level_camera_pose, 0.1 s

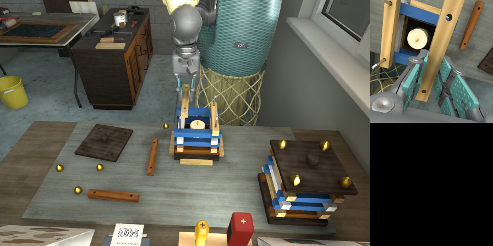R 4 442 645, 0 100 0, -100 0 5, 21. Base. Camera 1514, 0 67 74, 100 0 0
R501610411500600500400500505021 B500500500

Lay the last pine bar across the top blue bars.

R500611411500600500400500505000
